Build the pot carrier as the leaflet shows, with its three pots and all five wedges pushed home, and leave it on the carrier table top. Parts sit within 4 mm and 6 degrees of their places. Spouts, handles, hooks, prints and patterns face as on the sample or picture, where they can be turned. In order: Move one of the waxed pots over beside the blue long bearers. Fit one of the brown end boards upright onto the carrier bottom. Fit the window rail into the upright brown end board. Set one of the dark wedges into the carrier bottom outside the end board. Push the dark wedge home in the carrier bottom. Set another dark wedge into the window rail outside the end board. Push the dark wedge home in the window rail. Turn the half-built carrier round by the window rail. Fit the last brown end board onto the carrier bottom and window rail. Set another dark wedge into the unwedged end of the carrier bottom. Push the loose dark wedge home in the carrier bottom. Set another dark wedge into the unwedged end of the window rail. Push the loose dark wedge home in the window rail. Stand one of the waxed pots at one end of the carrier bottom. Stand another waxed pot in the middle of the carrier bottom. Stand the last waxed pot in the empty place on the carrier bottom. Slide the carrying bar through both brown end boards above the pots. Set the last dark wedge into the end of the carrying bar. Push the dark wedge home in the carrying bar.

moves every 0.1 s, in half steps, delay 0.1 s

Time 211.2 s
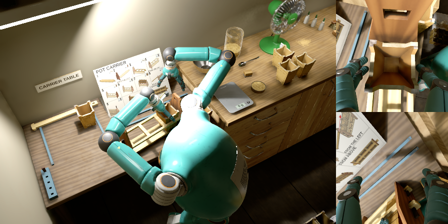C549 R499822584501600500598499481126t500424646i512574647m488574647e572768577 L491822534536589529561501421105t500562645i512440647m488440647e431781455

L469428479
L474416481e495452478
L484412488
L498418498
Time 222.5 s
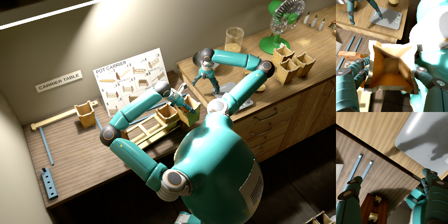C549 R548822581501600500590499457126t500424646i512574647m488574647e618768556 L516789514548582533563494422083t500551646i512450647m488451647e435768453

L400472487496500506500e473500451
L396476495498502508500e479500459
L396482505498504510500e485502470
L398492515498504510500e492498480
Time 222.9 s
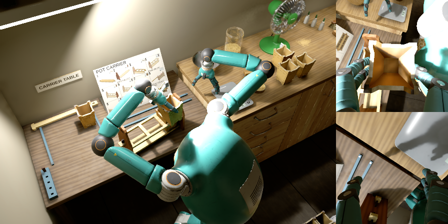C549 R548822581501600500590499457126t500424646i512574647m488574647e618769556 L493783512544584531563496422083t500551646i512450647m488451647e428769442

L403506524498504510500e496502492
L419526526498504510500
L441544523498504508500
L468548517
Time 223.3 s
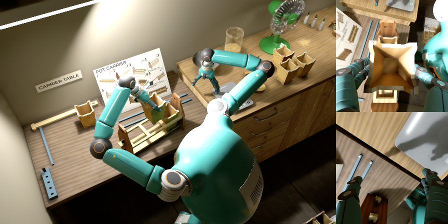C549 R548822581501600500590499457126t500424646i512574647m488574647e618768557 L474787517539587529561499420083t500551646i512450647m488451647e427771439

L486550508
L498542502500498502500
L500530500
L500516500
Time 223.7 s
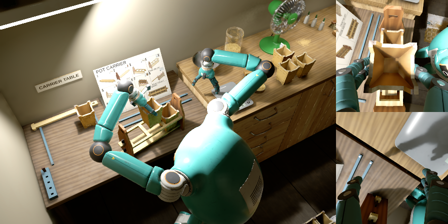C549 R548822581501600500590499457126t500424646i512574647m488574647e618768556 L471796518538588529561500420083t500551646i512450647m488451647e425777439

hold
hold
hold
L502508498502500502500
L502520496
